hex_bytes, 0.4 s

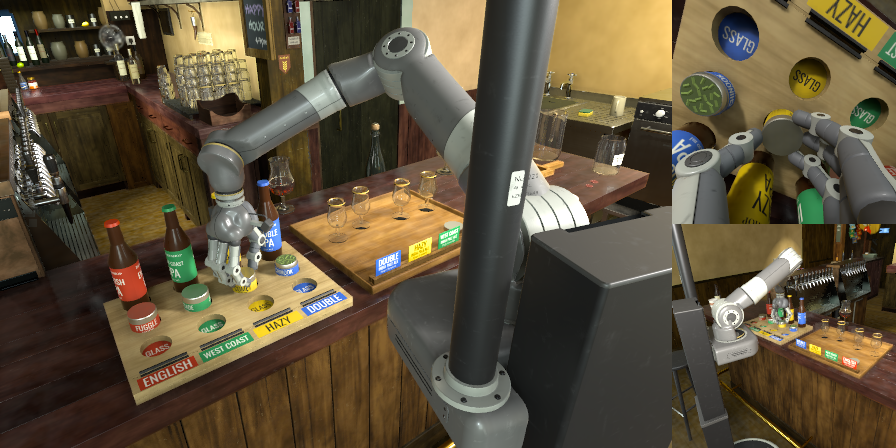R -241 554 854, -1 100 0, -50 0 -87, 51, tips 0 -40 175, 30 19 177, 0 35 178, -30 18 178. Base. Camera 622, -2 46 89, 100 4 0

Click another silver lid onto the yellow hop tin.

8027F97F2800800800C28800800800800800800800800800800800800800800800
